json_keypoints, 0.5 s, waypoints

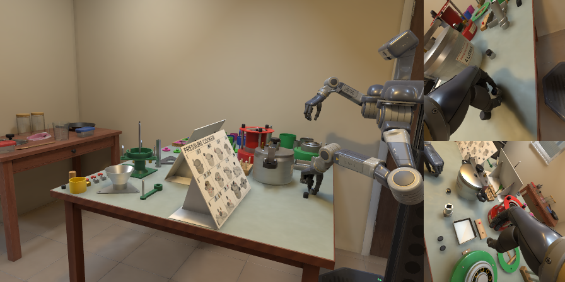R 370 -340 290, 0 0 -100, 79 62 0, 25, tips 15 27 124, 23 67 126, 6 67 125, -10 40 66, -21 39 59. L 333 134 18, 1 0 -100, -52 86 -1, 13, tips 15 -27 124, 15 -68 125, 6 -43 74, -10 -41 66, -21 -39 59. Base. Camera 369 1457 493, 32 -92 -21, -94 -33 4
{"right": {"points": [369.8, -340.8, 410.3, 352.4, -354.4, 290.2, 387.8, -326.6, 290.4], "thumb": [14.7, 26.8, 124.2], "index": [23.4, 66.6, 125.6], "middle": [6.2, 67.0, 125.4], "ring": [-9.8, 40.4, 65.6], "little": [-21.3, 39.0, 59.5]}, "left": {"points": [332.6, 134.1, 138.0, 324.8, 147.8, 17.9, 341.8, 119.5, 18.1], "thumb": [14.8, -27.5, 124.0], "index": [14.9, -67.5, 125.0], "middle": [6.5, -43.5, 73.8], "ring": [-9.7, -40.5, 66.1], "little": [-20.8, -38.9, 59.5]}, "base": [0.0, 0.0, 0.000]}

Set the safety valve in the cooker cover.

{"right": {"points": [369.8, -340.9, 410.3, 352.3, -354.5, 290.2, 388.0, -326.5, 290.4], "thumb": [14.9, 26.6, 124.2], "index": [23.5, 66.7, 125.7], "middle": [6.1, 67.1, 125.4], "ring": [-9.9, 40.5, 65.6], "little": [-21.5, 39.0, 59.8]}, "left": {"points": [333.3, 133.7, 138.2, 328.8, 141.9, 18.2, 339.1, 124.7, 18.3], "thumb": [15.4, -35.4, 122.7], "index": [16.5, -58.2, 123.3], "middle": [6.5, -43.5, 72.9], "ring": [-9.7, -40.6, 64.7], "little": [-20.7, -38.8, 58.4]}}
